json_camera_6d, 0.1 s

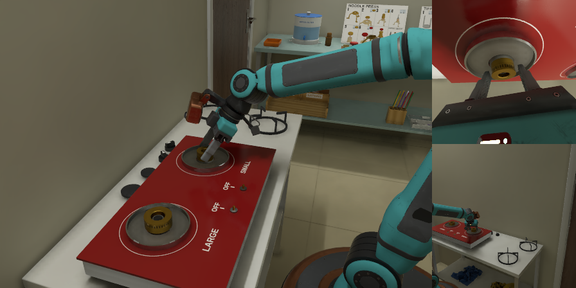R -32 20 994, -54 77 34, 12 47 -87, 59. Camera 593, 0 -88 -47
{"arm": {"position": [-0.032, 0.020, 0.994], "rotation": [0.830, 0.435, 0.349, 0.122, 0.469, -0.875], "gripper": 0.059}}

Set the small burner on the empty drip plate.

{"arm": {"position": [-0.032, 0.021, 0.993], "rotation": [0.830, 0.435, 0.349, 0.122, 0.469, -0.875], "gripper": 0.062}}
